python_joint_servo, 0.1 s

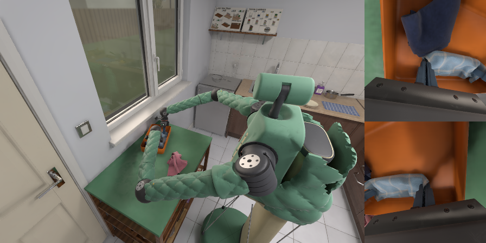R joints 72 48 -92 85 92 -69 17, 836 -305 824, -7 21 -97, 29 -93 -22, 3. L joints 59 17 -76 87 61 -79 84, 782 -127 826, 7 -21 -98, 29 -93 22, 2. Torso joints 751. Base. Camera 178 721 1824, 34 -74 -58, -90 -43 2
right.servo_j([1.264, 0.832, -1.607, 1.476, 1.600, -1.210, 0.304])
right.gripper.move(0.003)
left.servo_j([1.027, 0.293, -1.323, 1.526, 1.064, -1.386, 1.460])
left.gripper.move(0.002)
torso.move(0.751)
base.move(0.000, 0.000, 0.000)

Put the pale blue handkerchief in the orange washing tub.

right.servo_j([1.263, 0.831, -1.607, 1.474, 1.600, -1.211, 0.300])
right.gripper.move(0.036)
left.servo_j([1.026, 0.292, -1.324, 1.523, 1.064, -1.385, 1.459])
left.gripper.move(0.036)
